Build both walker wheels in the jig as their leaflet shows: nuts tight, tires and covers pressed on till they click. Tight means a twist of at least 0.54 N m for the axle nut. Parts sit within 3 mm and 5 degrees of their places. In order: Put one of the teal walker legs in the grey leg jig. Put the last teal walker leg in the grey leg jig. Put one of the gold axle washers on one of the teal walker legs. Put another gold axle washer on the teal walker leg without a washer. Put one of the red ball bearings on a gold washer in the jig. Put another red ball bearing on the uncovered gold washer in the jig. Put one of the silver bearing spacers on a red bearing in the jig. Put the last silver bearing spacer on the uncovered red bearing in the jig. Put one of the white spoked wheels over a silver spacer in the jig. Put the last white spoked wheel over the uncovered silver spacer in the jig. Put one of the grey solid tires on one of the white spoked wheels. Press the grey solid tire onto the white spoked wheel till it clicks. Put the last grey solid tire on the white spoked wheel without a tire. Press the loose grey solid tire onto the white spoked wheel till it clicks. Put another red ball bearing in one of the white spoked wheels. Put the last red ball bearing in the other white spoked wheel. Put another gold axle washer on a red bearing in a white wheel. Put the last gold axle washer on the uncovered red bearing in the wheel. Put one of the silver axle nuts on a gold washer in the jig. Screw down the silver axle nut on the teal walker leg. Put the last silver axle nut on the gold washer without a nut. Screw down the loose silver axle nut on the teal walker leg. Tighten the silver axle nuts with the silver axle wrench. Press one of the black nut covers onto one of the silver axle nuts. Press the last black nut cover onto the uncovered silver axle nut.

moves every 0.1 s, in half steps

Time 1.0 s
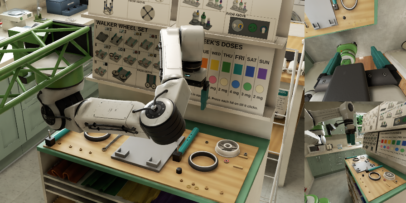C528 R530665548500600500590500456094e505634470

hold
E501491
E504473
E506456
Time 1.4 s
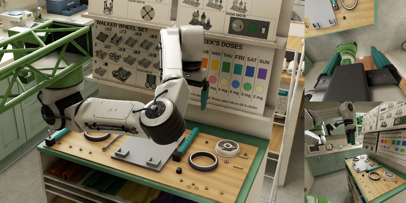C528 R530665548500600500590500456094e505634470

E506455
E504469
hold
hold
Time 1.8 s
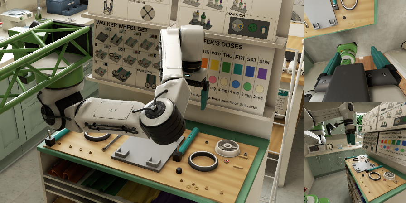C528 R530665548500600500590500456094e505634470

hold
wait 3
B501499500
B506497500
B514495500
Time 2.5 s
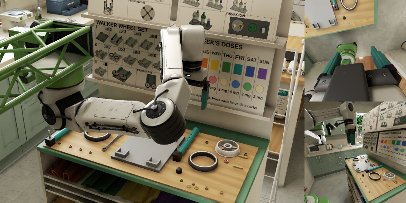C528 R530665548500600500590500456094e506634471

B522492500
B528488500
B533486500
B536485499
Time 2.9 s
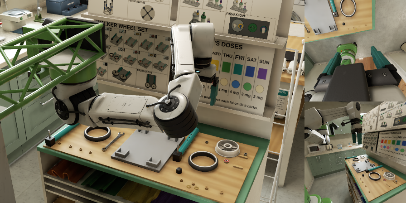C528 R540665557500600500590500456094e516634480

B538485499
B538485500
B535485500
B531487500
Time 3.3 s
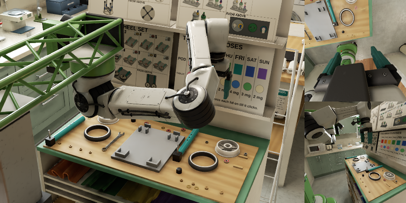C528 R551665567500600500590500456094e529634491

B525490500
B518493500
B509496500
hold
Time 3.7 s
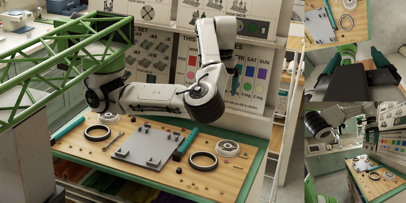C528 R559665574500600500590500456094e535634497

hold
hold
hold
hold
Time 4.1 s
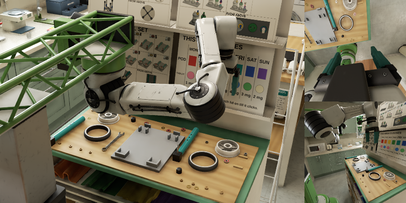C528 R559665574500600500590500456094e535634497

E501503
E504521
E508548
E512571
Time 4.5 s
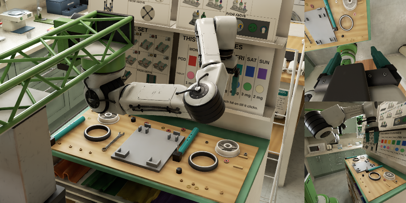C528 R559665574500600500590500456094e535634497

E513576
E510557
hold
hold
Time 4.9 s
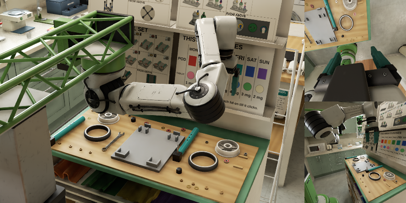C528 R559665574500600500590500456094e535634496

hold
hold
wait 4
R503500500501502499500
R506502500501504496500
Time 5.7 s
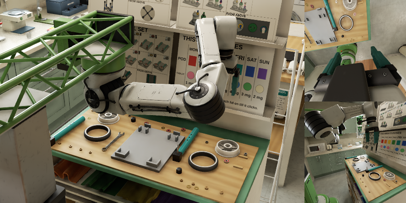C528 R559665574500600500590500456094e535634496

R510504499503506492500
R514504500504508490500e492500489
R517506500506510489500e489498486
R521506499509512486500e488500484
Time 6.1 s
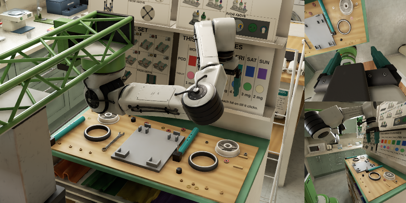C528 R562666574506600502587496452094e534635494

R526504498510514482500e485502479
R528504498512514480500e483504477
R530502499512514478500e482504476
R533500499515514475500e478502474
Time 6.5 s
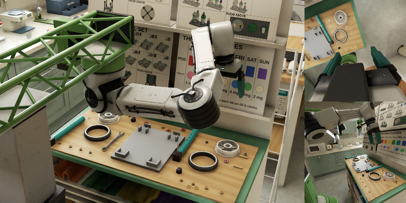C528 R568667574521597509580488441094e530635490

R533496499517516472500e475504471
R531494501519514471500e475508471
R528488501520512469500e471508467
R525484500523510469500e467508465
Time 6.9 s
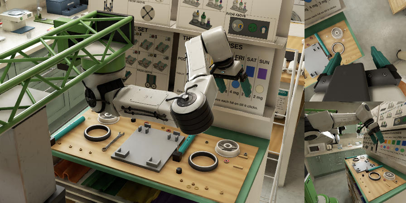C528 R575666574543589518570480431094e525636484

R521478505525506468500e464506465
R514470512525498465500e460504464
R505458520523486461500e457504464
R495448530518472455500e458508465
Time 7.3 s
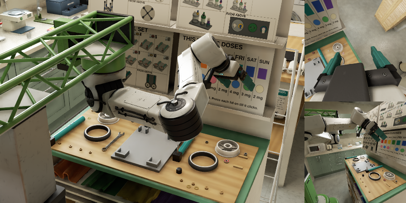C528 R578659576562571533565476428094e517637476

R488436539508456451500e462510470
R481430543495446446500e467506474
R479428542487444443500e472502480
R477432539483446442500e476500484
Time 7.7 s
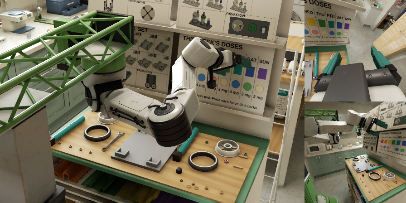C528 R575645585568546557573449455094e510637471

R475434535480448439500e479500487
R470432532480450436500
R461432529480454430500
R456434526480456427500
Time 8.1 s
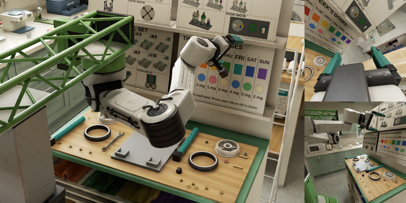C528 R568631592561525575550414489094e505637469

R450436526480458422500
R449436522480460416500
R446440519483460411500
R443446516486462402500
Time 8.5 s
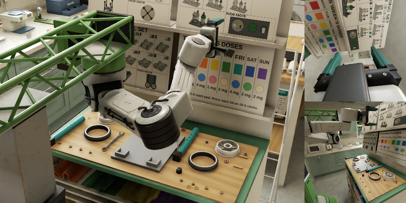C528 R559619596547508588500400509094e502637467

R445458515488466395500
R447474512489470394500
R446496510489474397500
R447516509489476399500
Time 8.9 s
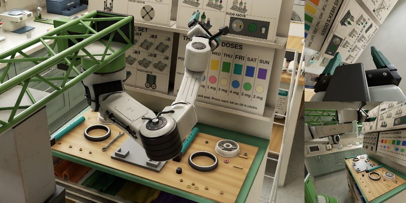C528 R546612599520489597423436508094e505646467

R446536510488476401500
R449554510488476404500
R452570510488476406500
R457584508486476408500e522552517
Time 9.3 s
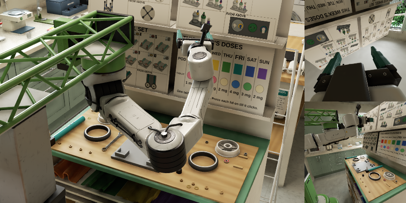C528 R535623601495492600400503496094e509657469

R463598508485476412500e522552520
R470610507483476416500e519546520
R476618504482474420500e517542517
R483620500480472425500e517536517
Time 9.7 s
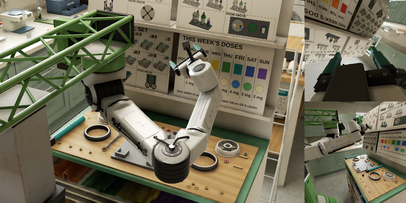C528 R528645603478512597423559476094e513668473

R490622496479472429500e515536519
R493624493480472433500
R499624490480470439500
R503620486477470444500e510528513
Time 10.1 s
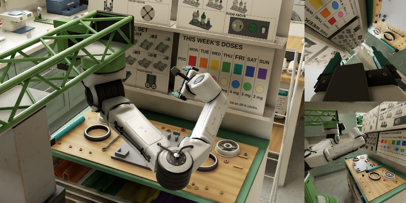C528 R526669602472534590462581457094e515677476

R503616480477472450500e507528516
R499612476477472456500e501530513
R492608469477470461500e496532510
R475606460477470470500e483534500
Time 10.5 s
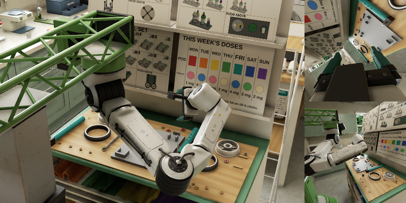C528 R526693597470558576502580440094e515684479

R453590451481476483500e463540491
R437562455486482494500e454538484
R436538465491488503500e455530485
R442520475494494506500e461522488
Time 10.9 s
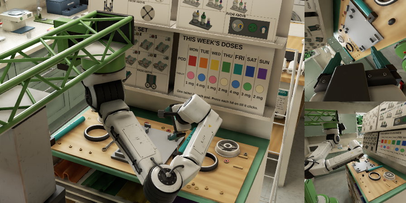C528 R514711587465570563521571433094e506692476

R451512481497496506500e466520491
R458506485497496506500e473516492
R465504487499496504500e476514495
R472502491
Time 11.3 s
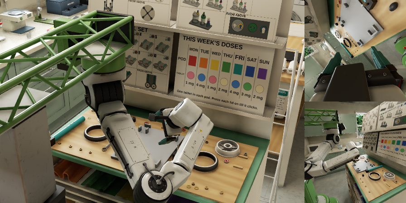C528 R505713584461569561520571432094e499696475

R480502494500498503500
R489500497
R494500497
hold
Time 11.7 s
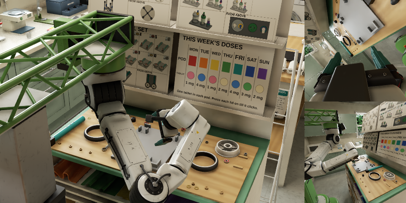C528 R502713583460569560520571432094e497697474

R500500500
hold
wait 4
R501498501
hold
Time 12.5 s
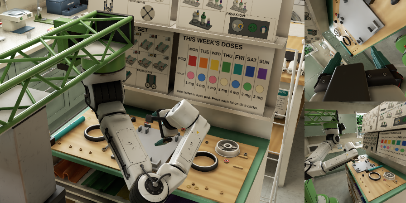C528 R503713583460569560520571432094e497697474

R500500500
hold
R501502501497502503460
R507506507491510508460
R517512514481522515460
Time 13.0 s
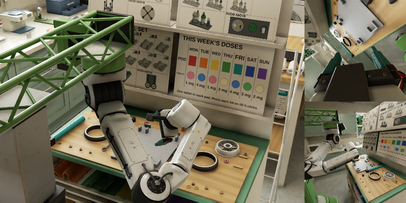C528 R503714584460569560516570430094e498696475

R526520525468534525500
R535528530461546532460
R538530533456552535460
R539530535456556535500
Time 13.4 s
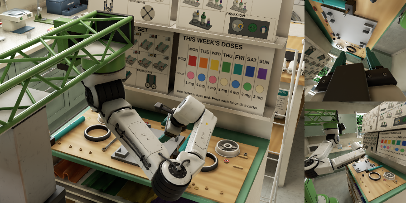C528 R511720590461577550473543414058e513689480

R540532536456558532500
R539532535456560529500e566474551
R539530535457560527500
R539530535457562527500
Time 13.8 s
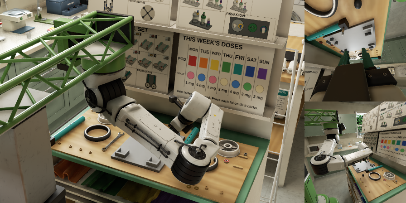C528 R519727598463583541432506427041e528683491

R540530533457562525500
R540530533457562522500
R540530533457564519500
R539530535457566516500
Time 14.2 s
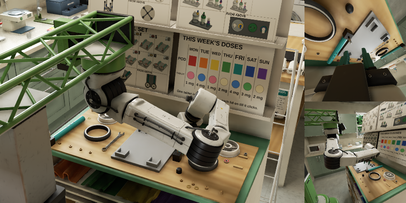C528 R528733605465589530409475468041e539678504

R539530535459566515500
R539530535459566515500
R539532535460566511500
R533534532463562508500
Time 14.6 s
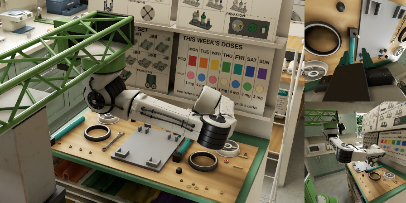C528 R536740613468593518409464522041e547673519

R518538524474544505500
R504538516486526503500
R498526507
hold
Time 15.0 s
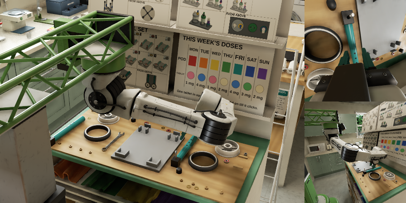C528 R537747616469594514415465541041e549674527

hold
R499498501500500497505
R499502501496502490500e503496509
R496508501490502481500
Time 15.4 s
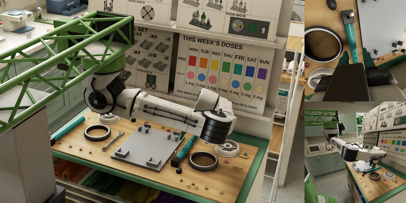C528 R537747616473596513414470542046e549674527

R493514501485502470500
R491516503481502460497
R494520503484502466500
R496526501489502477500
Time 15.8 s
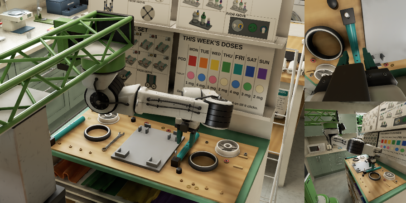C528 R536751616495600502411494545046e552666537

R499534499495502489500
R497540500
R500540500
R500534500500500500460
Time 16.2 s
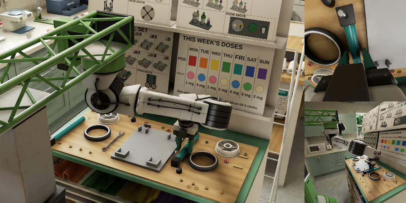C528 R536760616500600500411500546038e552670541

R500520500500500500460
R500506500500500500467
hold
hold
hold
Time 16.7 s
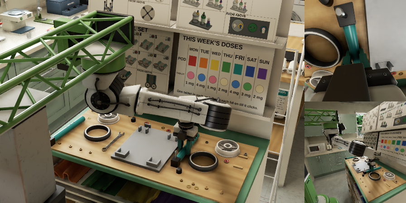C528 R535761616500600500411500546027e552671541

R500476500
R494450500
R470428498501498499500
R441426496504498499500
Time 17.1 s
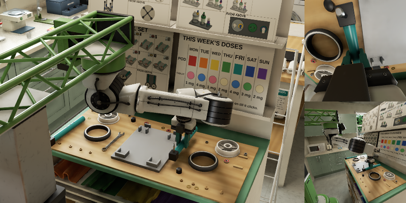C528 R531750616501600501411500545027e552666540

R414446494504498499500
R404476493504498499500
R421500496
R449508496501498499500
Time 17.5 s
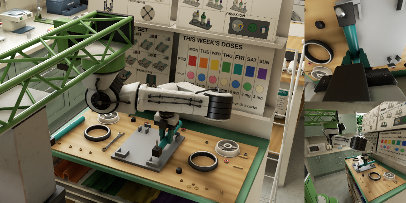C528 R515746615502600504410500544027e553663544

R476508498
hold
hold
hold
R501512501
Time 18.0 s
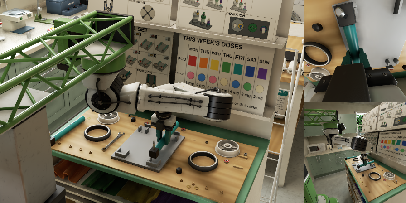C528 R512747615502600504410500544027e553664545

R501526504501500501500
R500528503
R500520500
R499514499
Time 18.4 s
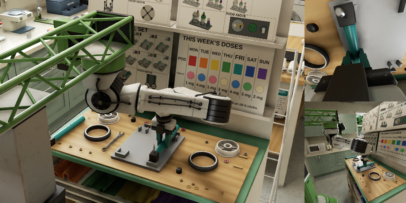C528 R512752615501600504410499544027e552667545

R499508499e497514497
R497502497e499508496
R499500496
R497504497497502503500
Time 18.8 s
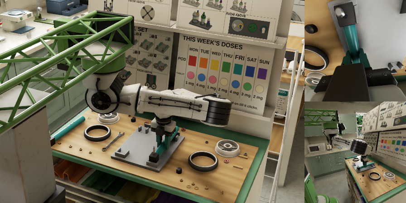C528 R512753615502600504410499544027e552669545

R499508499494502503500
R499512499494500503500
R500516500497500503500
R499514501499500501500
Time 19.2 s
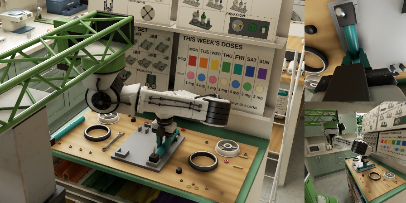C528 R512756615499600501410499544027e552670547

R499510501
hold
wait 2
R500500500500500500515
hold
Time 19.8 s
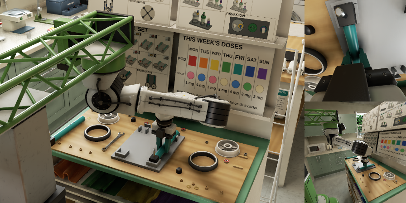C528 R512758615499600500410499544027e552671547

hold
hold
hold
hold
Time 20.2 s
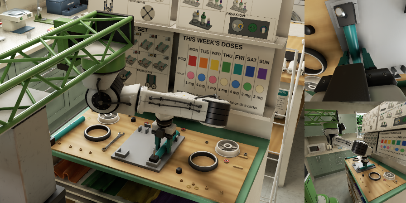C528 R512758615499600500410499544042e552671547

hold
hold
R500472500
R499440501
R489410503500492500500
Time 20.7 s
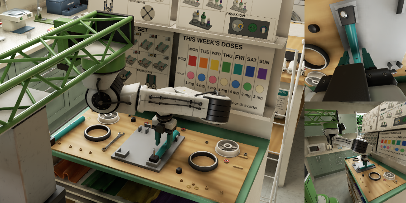C528 R512749615499600500410499543042e552668547

R470400507500478500500
R437428516500454500500
R409468524500434500500
R395498529499422501500
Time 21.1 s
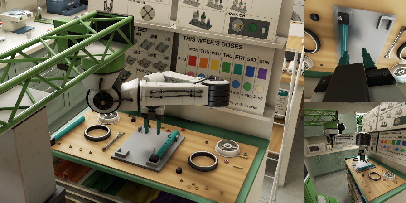C528 R497737619500600500400499507042e553658557

R393508528500420500500
R395514526500422500500e469516618
R393514525500422500500e460518619
R393514528500422500500e451518619
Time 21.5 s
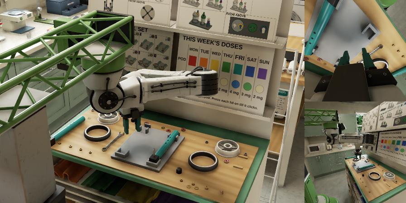C528 R475740624500600500413500451042e547661582

R393512528500422500500
R393512528501422501500
R393512528501422501500
R393512528500422500500
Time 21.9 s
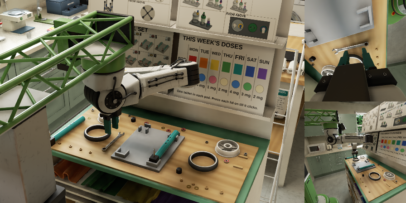C528 R452743630500600500454500411042e532663607

R393512528500422500500
R393512528501422501500
R395512526501422501500
R395512526500422500500
